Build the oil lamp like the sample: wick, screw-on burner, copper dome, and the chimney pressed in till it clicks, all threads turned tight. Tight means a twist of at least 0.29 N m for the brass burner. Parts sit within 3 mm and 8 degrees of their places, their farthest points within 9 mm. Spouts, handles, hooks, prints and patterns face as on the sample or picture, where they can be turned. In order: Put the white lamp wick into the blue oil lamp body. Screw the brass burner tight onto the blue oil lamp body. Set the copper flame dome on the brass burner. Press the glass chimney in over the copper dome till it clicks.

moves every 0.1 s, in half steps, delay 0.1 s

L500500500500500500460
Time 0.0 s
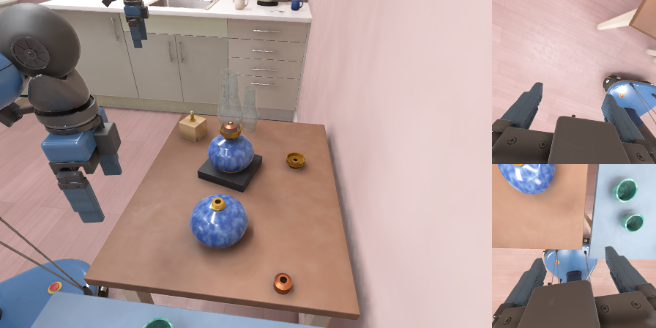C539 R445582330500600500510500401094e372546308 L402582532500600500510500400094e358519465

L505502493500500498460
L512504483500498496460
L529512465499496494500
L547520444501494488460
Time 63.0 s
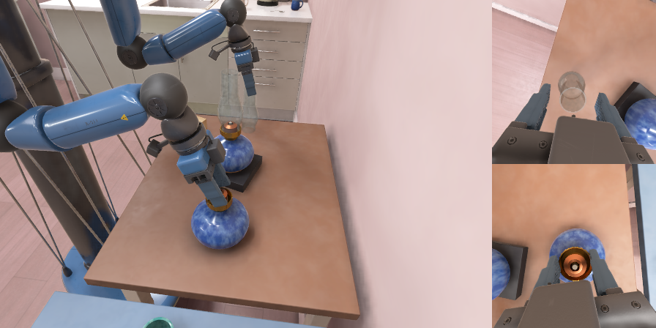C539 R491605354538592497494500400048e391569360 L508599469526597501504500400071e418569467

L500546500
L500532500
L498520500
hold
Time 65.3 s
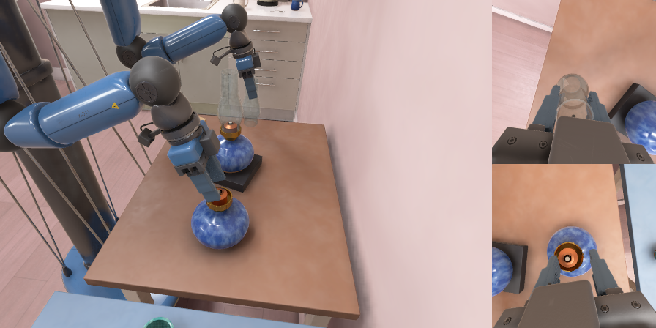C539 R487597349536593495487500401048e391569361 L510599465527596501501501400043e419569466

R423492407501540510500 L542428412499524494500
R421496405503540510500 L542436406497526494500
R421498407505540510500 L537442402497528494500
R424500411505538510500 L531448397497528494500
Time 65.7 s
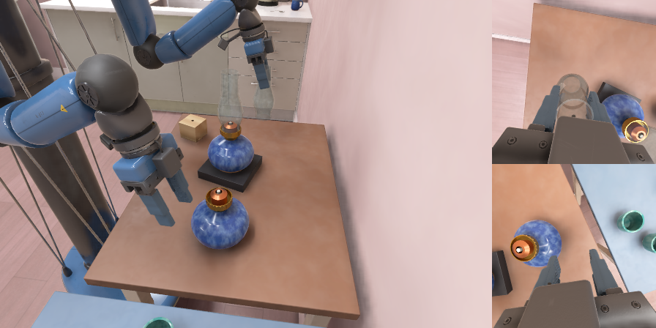C539 R470594330527596489459501409048e386569364 L519583447530595495482500402043e433567463

R432502420503534510500 L522454392497528494500
R444500433503528508500 L514460388497528494500
R462500453503520506500 L502468385498528496500
R477502472500512504500 L489474384498528498500
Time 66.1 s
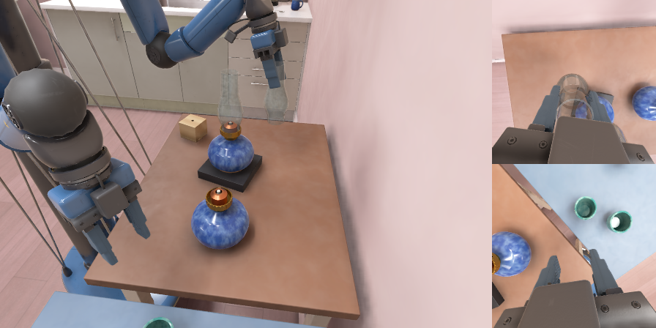C539 R455594313518597487438501422048e388569367 L524573423532594487462501408043e444563454

R489502487498506502500 L476482386500528500500
L464488389500528500500
L454494392500526502500
L444498395500524504500
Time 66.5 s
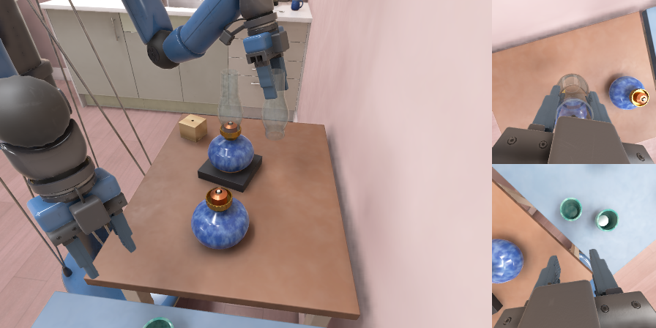C539 R452595309515598486433500426048e389569367 L519569397529594481443501418043e448560444

L438502397502524504500
L435506402502524504500
L431506404502524504500
L432508410505524506500
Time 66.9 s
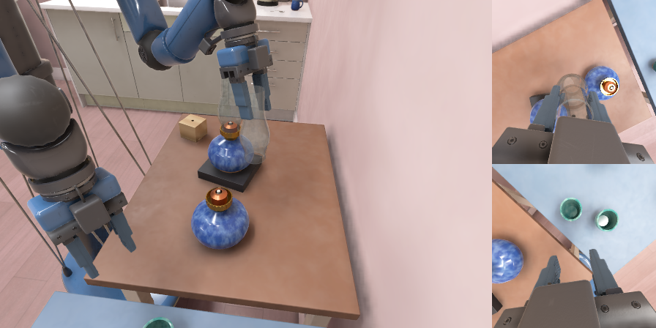C539 R452595309515598486433500426048e389569367 L506570374523595478429501430043e446558435

L439508423505520506500
L448508438504516504500
L464506457502512502500
L478502476
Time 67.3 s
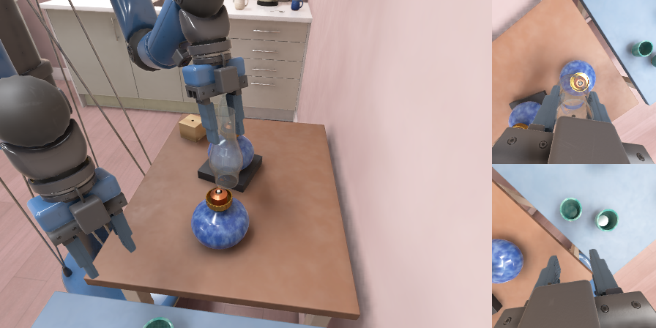C539 R452595309515598486433500426048e389569367 L492572356516596479419501442043e443555426

L491500491500502500500
hold
hold
hold
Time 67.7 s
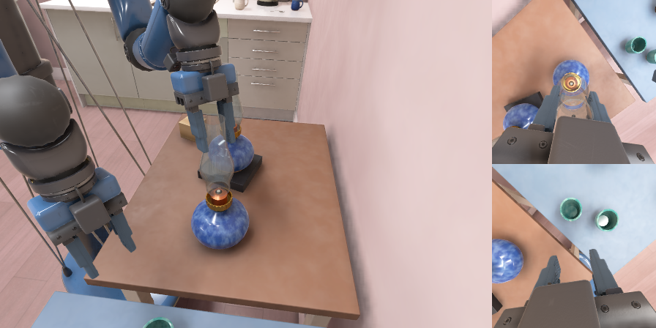C539 R452595309515598486433500426048e389569367 L490573353515597479417501444043e442554424

hold
L500504500
L500510500500500502500
L500516502
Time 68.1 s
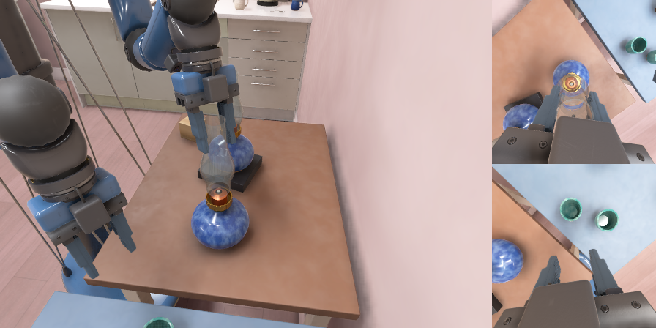C539 R452595309515598486433500426048e389569367 L490573353515597479417500444043e442554424

L500520502
L500522500
L500520500
L498516500
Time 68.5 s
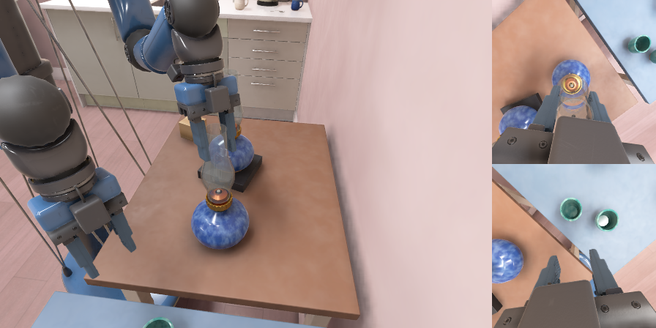C539 R452595309515598486433500426048e389569367 L490578353514597479417500444043e442555426

L498514500
L500510500
L500508502
hold
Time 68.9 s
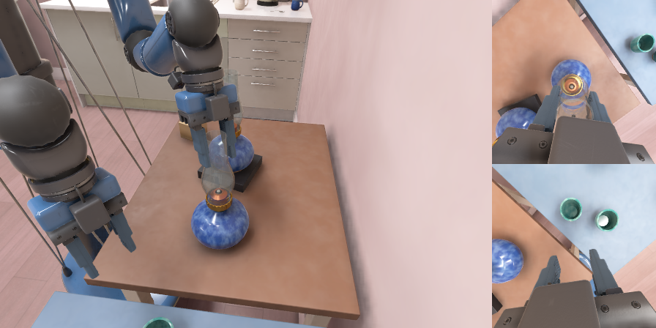C539 R452595309515598486433500426048e389569367 L490581353514597479417500444043e441556427

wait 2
L500508500
L500512500
L500516500
L500522500
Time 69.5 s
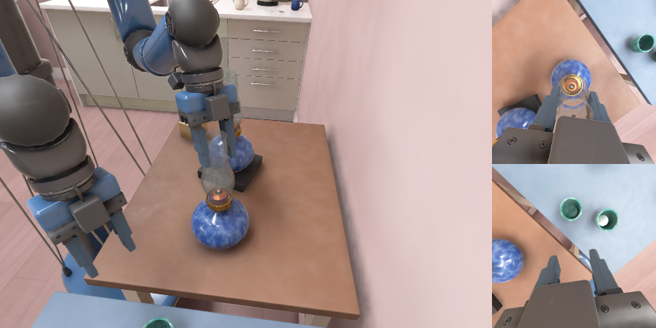C539 R452594309516598486433500426048e389569367 L490581353514597478417500444043e441556427

L500524500
L500526500
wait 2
L500516500
L500508500
L500502500
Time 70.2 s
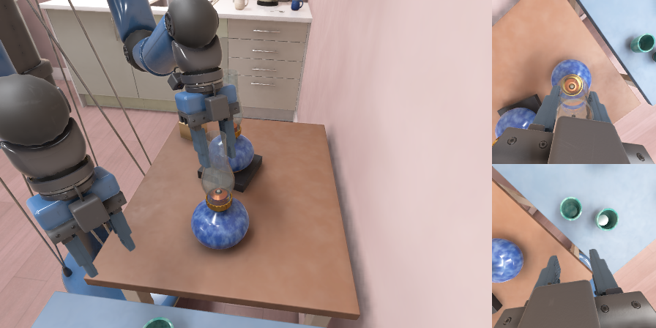C539 R452595309516598486433500426048e389569367 L490581353515597478417500444043e441556427

L500498500
L500496500
hold
hold
L500496500500500500523
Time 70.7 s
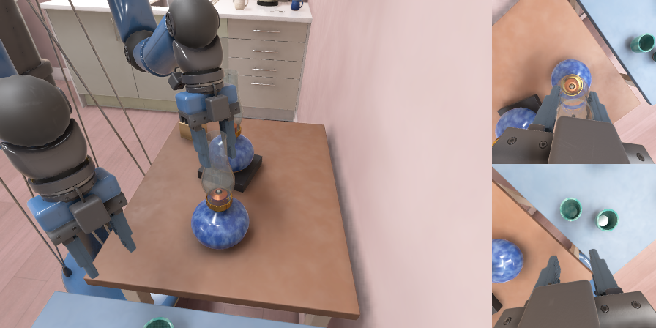C539 R452594309515598486433500426048e389569367 L490581353514597479417500444043e441556427

hold
hold
hold
hold
hold
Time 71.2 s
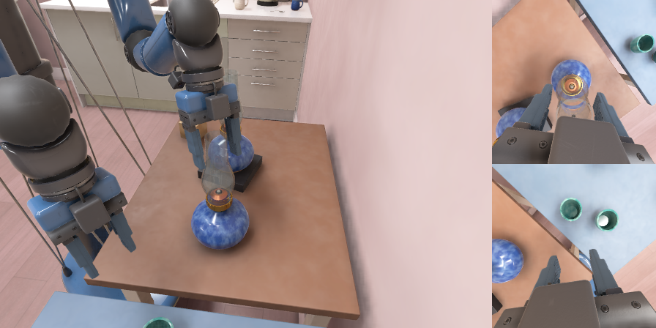C539 R452594309516598486433500426048e389569367 L490581353514597479417500444066e441556427

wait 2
R500498500500500500540 L498490502500500500528
R500498500500500500540 L495480509
R500500500500500500540 L479484530498502498500
R498500500500500500540 L459498552496502496500
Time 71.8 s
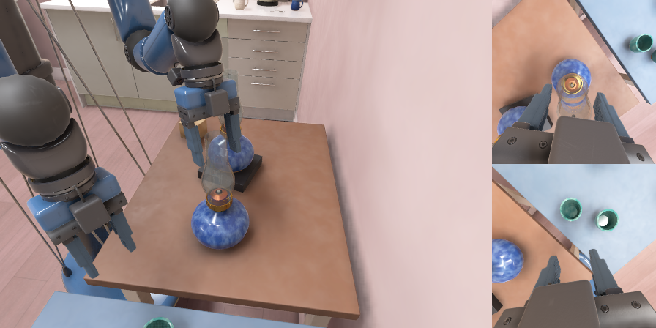C539 R452594309515598486433500426052e389569367 L490579354514597479417500444073e441556427

R498498502500500500528 L437508560489504493500
L427516559487508491500
L430522547487508493500
R500500500 L441522532489508495500
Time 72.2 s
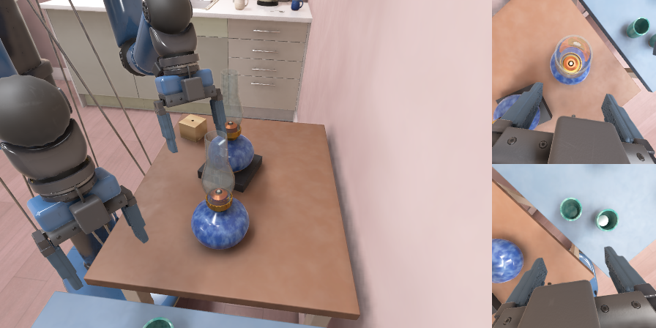C539 R452594309515598486433500426094e389569367 L477580366518594471415500447094e430564442

L460518520494506497500
L477512512496504496500
hold
hold
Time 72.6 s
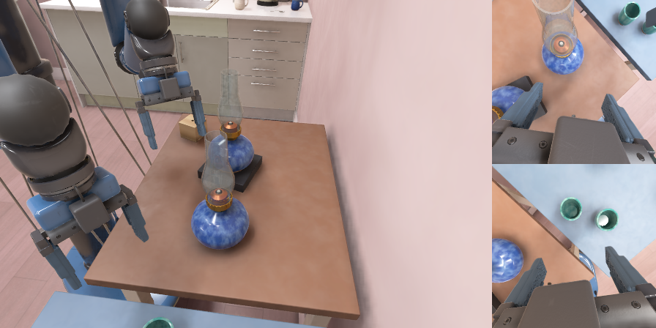C539 R452594309515598486433500426094e389569367 L468584371520591465413500451094e422568453

L500500500
hold
hold
hold
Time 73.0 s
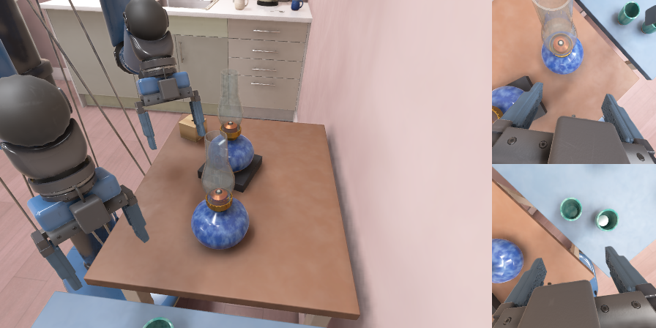C539 R452594309515598486433500426094e389569367 L467584371520591464413500451094e421568454

hold
hold
hold
hold
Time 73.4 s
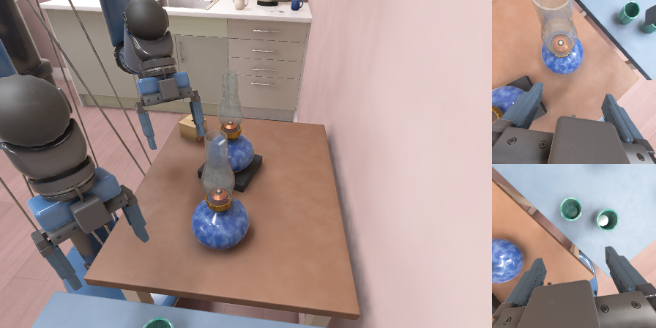C539 R452594309515598486433500426094e389569367 L467584371520591464413500451094e421568454

done
